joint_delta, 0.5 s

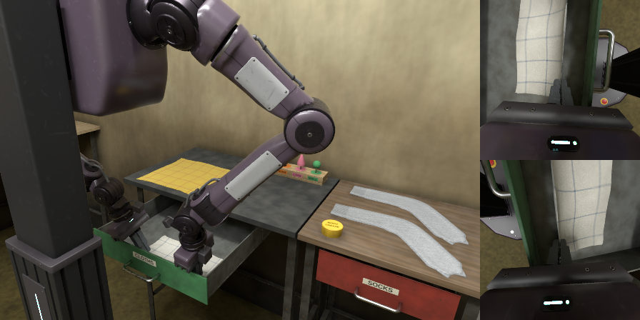R joints 33 44 -125 101 11 -47 16, 164 -152 706, 21 11 -97, 98 -1 21, 2. L joints -5 41 -77 96 4 -31 -15, 165 49 707, 19 -38 -91, -98 1 -21, 2. Torso joints 856. Base. Camera -430 -634 1327, 80 48 -36, 51 -86 1

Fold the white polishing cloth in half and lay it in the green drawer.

R501501502505495492500522 L499503500506499497500522 B500500500
